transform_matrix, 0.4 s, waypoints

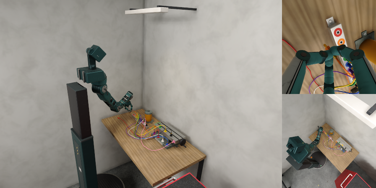R 553 217 960, 30 -7 -95, 48 -85 21, 0, tips 0 1 145, 9 5 150, -10 6 150. Base. Camera -559 -1319 1940, 59 71 -37, 77 -64 2
matrix: 0.824 0.478 0.303 0.553 0.519 -0.852 -0.066 0.217 0.226 0.212 -0.951 0.960; gripper: 0.000; thumb: 0.000 0.001 0.145; index: 0.009 0.005 0.150; middle: -0.010 0.006 0.150
base: 0.000 0.000 0.000

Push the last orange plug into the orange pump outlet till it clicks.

matrix: 0.703 0.557 0.443 0.572 0.702 -0.645 -0.303 0.205 0.117 0.524 -0.844 0.967; gripper: 0.045; thumb: 0.000 0.022 0.126; index: -0.031 -0.017 0.107; middle: 0.030 -0.017 0.108
